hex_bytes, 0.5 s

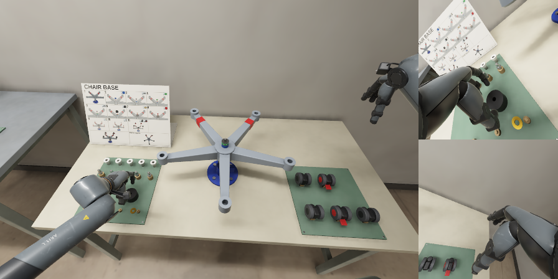R 490 340 463, 1 100 0, 41 0 91, 96, tips 17 -13 122, 29 106 123, 6 107 125, -18 107 121. L -316 662 364, 0 100 0, 4 0 -100, 39, tips 17 -9 116, 27 -84 117, 6 -44 75, -13 -40 66. Base. Head -10 46. Camera 711, 0 72 70, 100 0 0

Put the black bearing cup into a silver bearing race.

8008008008008008000008008008008008008008008008008008008007FE7EB97C80D8157EE995800800800800800800800800800800800800800800800800800
